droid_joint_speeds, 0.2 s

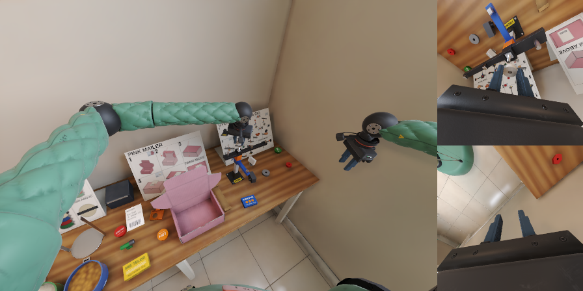R joints 76 92 -89 119 -96 78 -53, 550 -588 327, 0 2 -100, 99 -14 0, 34. L joints 82 15 -95 97 69 -79 64, 748 -159 305, 20 -6 -98, 36 93 1, 28. Torso joints 861. Base. Camera 146 -15 864, 72 -5 -69, -7 -100 0

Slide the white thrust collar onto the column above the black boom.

[0.00, 0.00, 0.00, 0.00, 0.00, 0.00, 0.00, 0.69, -0.02, -0.05, 0.00, -0.04, -0.01, 0.02, -0.03, 1.00, 0.000, 0.000, 0.000, 0.00]
